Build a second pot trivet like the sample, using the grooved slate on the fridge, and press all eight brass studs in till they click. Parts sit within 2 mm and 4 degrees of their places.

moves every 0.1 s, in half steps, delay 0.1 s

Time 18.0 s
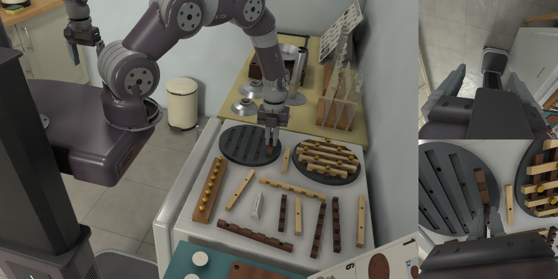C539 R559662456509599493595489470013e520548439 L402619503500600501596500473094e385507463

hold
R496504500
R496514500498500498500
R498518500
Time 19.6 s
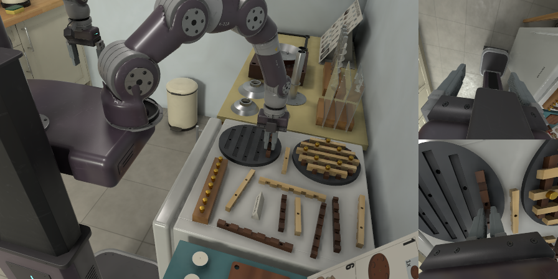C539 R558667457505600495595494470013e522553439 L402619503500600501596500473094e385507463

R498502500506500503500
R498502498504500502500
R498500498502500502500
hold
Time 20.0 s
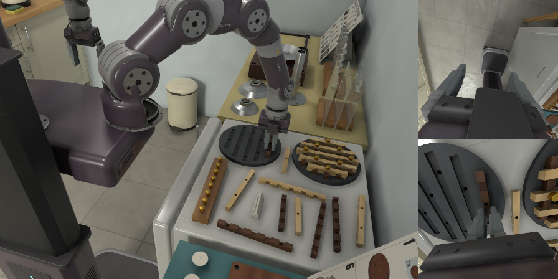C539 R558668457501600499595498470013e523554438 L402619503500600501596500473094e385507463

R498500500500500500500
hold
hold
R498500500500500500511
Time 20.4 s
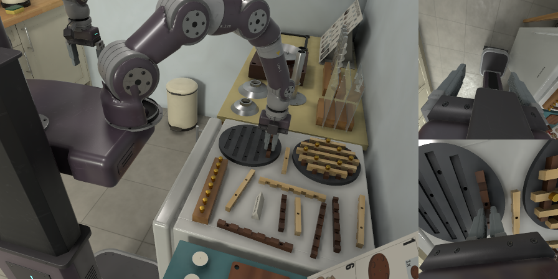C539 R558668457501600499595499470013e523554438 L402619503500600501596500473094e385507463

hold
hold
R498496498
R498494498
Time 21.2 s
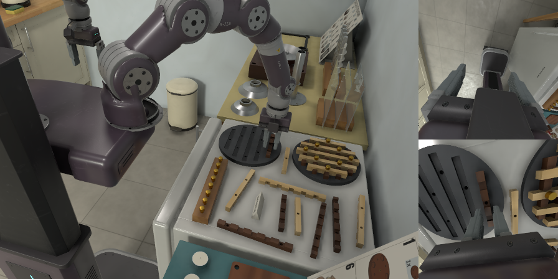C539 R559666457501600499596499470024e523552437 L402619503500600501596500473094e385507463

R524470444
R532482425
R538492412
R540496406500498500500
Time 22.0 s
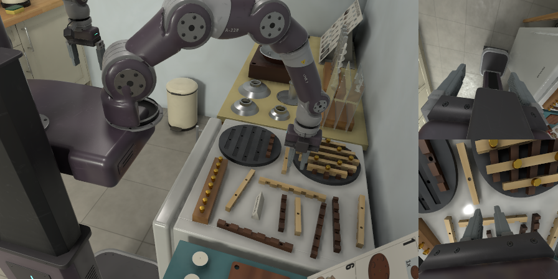C539 R574661425500600500596499471027e530549418 L402619503500600501596500473094e385507463

R541498404
R543498404500498500500
R543498404
R542500406
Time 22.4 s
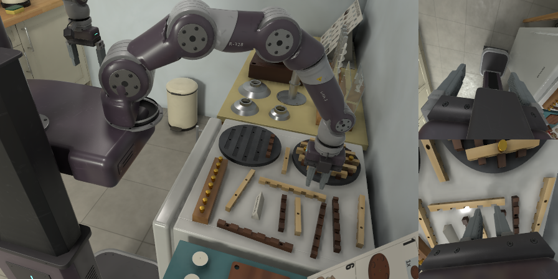C539 R583661405500600500596500472027e534553405 L402619503500600501596500473094e385507463

R540502410
R535506417
R527518437
R519526458
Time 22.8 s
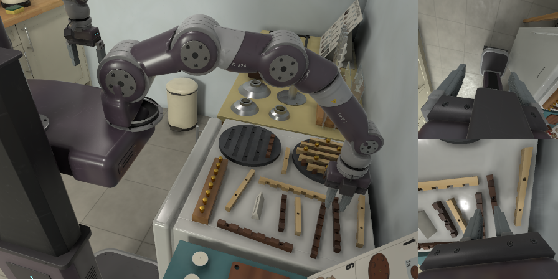C539 R591661389500600500596500472027e537560394 L402619503500600501596500473094e385507463

R508526479
R503520494
R498512500
hold
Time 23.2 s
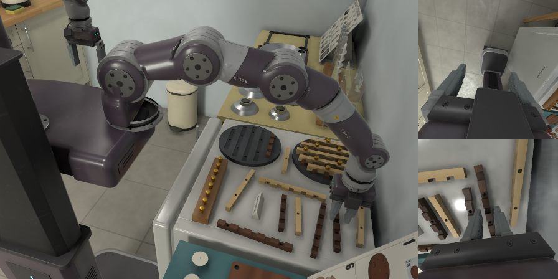C539 R593667383500600500596500472027e538568391 L402619503500600501596500473094e385507463

hold
hold
R496502498
R496508498502498500500
R496514498
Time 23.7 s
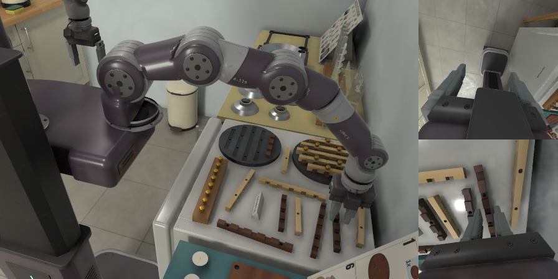C539 R593668383500600499596500472027e538569391 L402619503500600501596500473094e385507463

R496514498
R496512498
R498508500
R498504500
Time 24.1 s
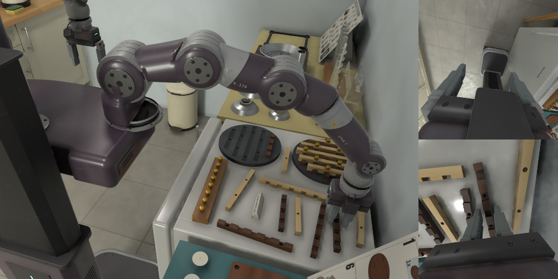C539 R593671383500600500596500473027e538572390 L402619503500600501596500473094e385507463

hold
hold
R498498500500500500473
hold
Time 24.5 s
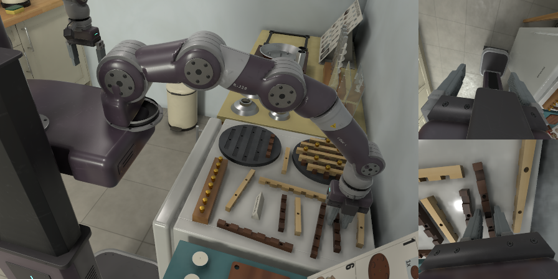C539 R593672383500600500596500473027e538573390 L402619503500600501596500473094e385507463

hold
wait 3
R498486498
R496474500
R496454504
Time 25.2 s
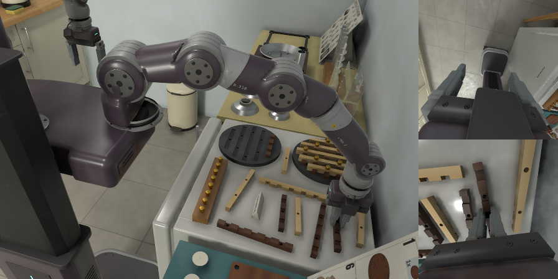C539 R593671383500600500596500473014e538572390 L402619503500600501596500473094e385507463

R491444513
R483446530500500498500
R472458551498500498500
R460476572498500498500
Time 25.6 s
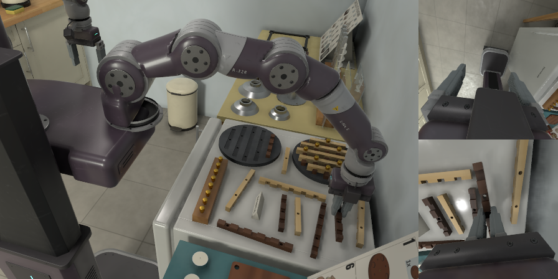C539 R591662385501600500596499473014e537561392 L402619503500600501596500473094e385507463

R452490587
R450496593500502498500
R449496595498502498500
R449498595498500496500
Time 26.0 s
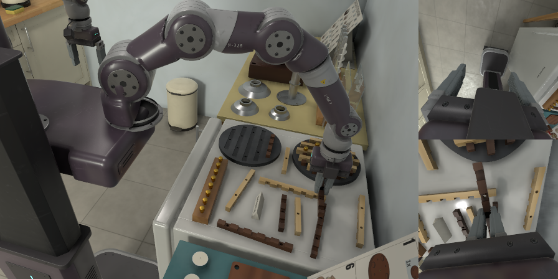C539 R583659402503600499596497472014e533551402 L402619503500600501596500473094e385507463

R449498595
R450498593500500498500
R450498593500502498500
R449498595500502496500
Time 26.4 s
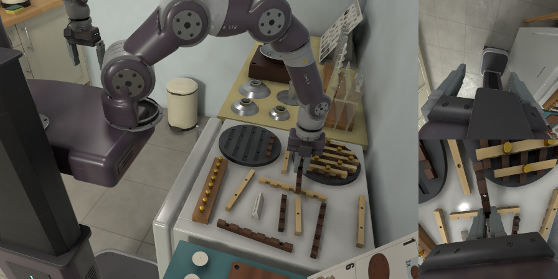C539 R574659420505600498596494473014e529546415 L402619503500600501596500473094e385507463

R449498595498500496500
R450496593
R448498593500500498500
R452500591500502498500
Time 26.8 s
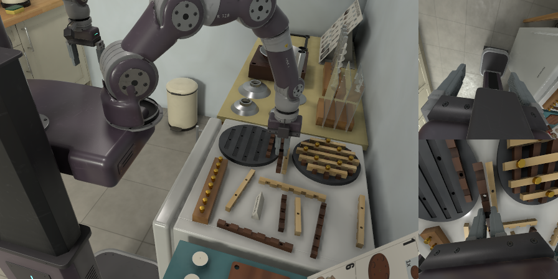C539 R564659440508600496596491472014e522544429 L402619503500600501596500473094e385507463

R454504586500502498500
R462510568500500498500
R472518549500500498500
R485520527
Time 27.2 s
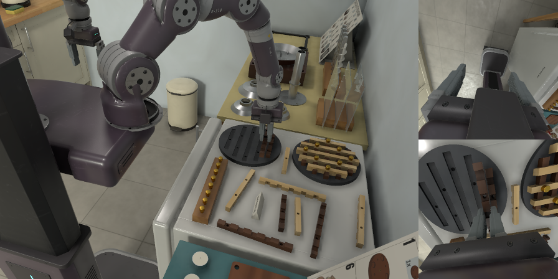C539 R553660459510599495595489471014e516545440 L402619503500600501596500473094e385507463

R493516511
R498508502
hold
hold
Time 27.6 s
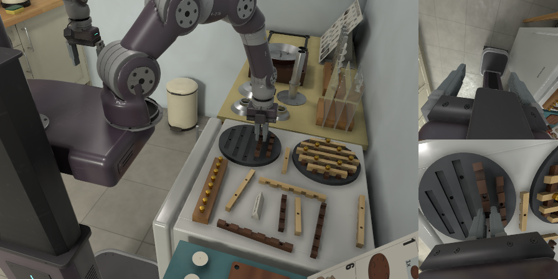C539 R551664463510599496595489471014e515548443 L402619503500600501596500473094e385507463

hold
R498504498
R498512498500500498500
R496518498
R496516500
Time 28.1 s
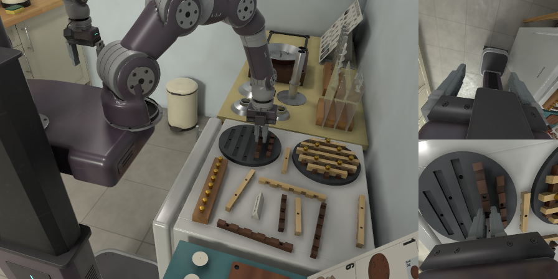C539 R551665463510599495595489471014e516550443 L402619503500600501596500473094e385507463

R496512500
R496506500
R494502499
hold
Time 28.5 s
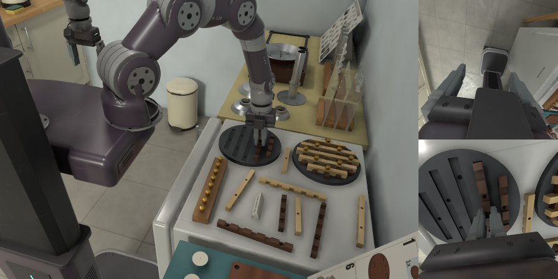C539 R551669463511599496595488471014e516552444 L402619503500600501596500473094e385507463

R496498500502500504500
R496500502503500506500
R498500502503500506500
R500500504501500506500
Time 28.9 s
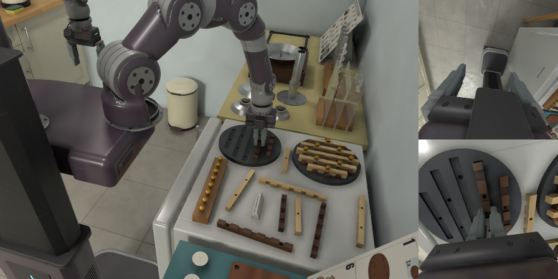C539 R551669463508600496595491471014e517552444 L402619503500600501596500473094e385507463

R500500504504500504500
R500500504504500504500
R498500502504500504500
R498500500504500502500
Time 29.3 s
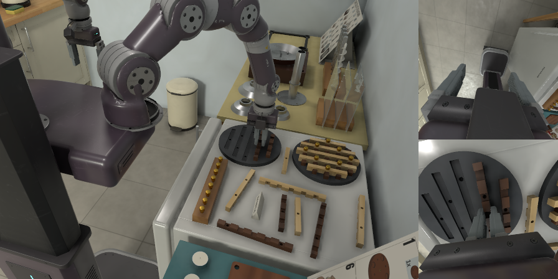C539 R551669464504600498595495471014e518553443 L402619503500600501596500473094e385507463

R498500500504500502500
R498500498504500502500
hold
hold
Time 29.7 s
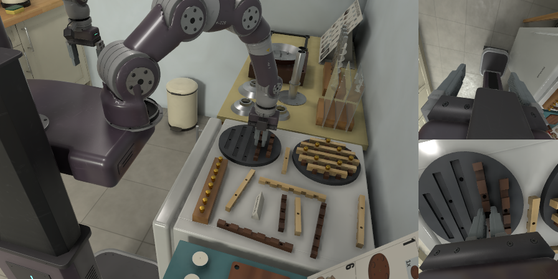C539 R551670464502600501596499471014e519554442 L402619503500600501596500473094e385507463

hold
R498498500500500500511
hold
hold
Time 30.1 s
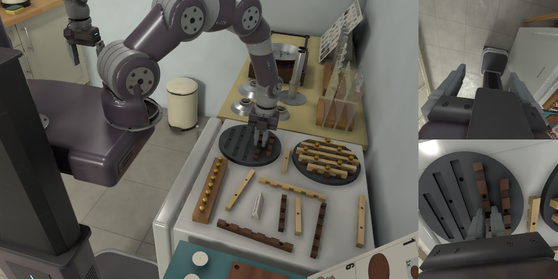C539 R551670464502600500596499471025e519554442 L402619503500600501596500473094e385507463

hold
hold
R498486498
R496474496
R495462487500494500500
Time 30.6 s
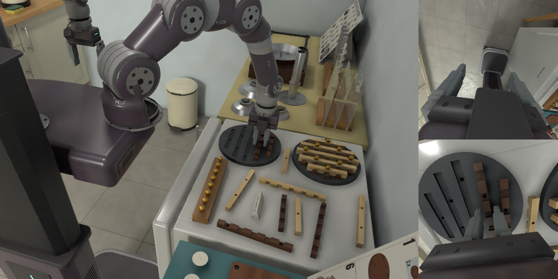C539 R551668464502600501596499471025e519553442 L402619503500600501596500473094e385507463

R493458473500488500500
R491464453500480500500
R487478436500472500500
R484490424500466500500
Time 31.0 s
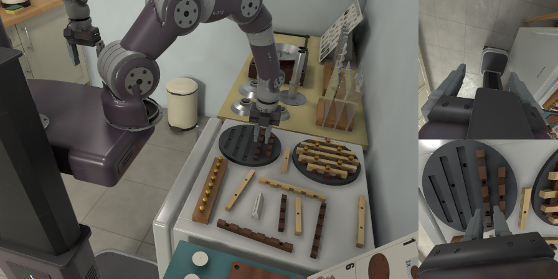C539 R550661457502600501598498481025e518546438 L402619503500600501596500473094e385507463

R485494418498462500500
R483498414498460502500
R483498414498460502500
R483498416498462500500
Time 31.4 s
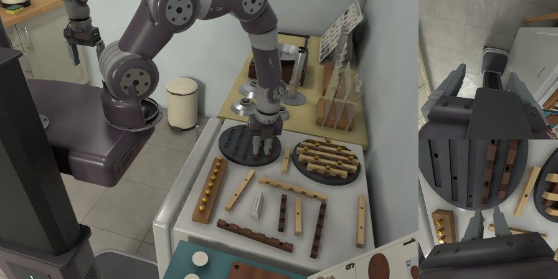C539 R548661443501600501600499505025e519541429 L402619503500600501596500473094e385507463

R483498416498462500500
R483498414500460500500
R483498414500460500500
R483498414498462500500
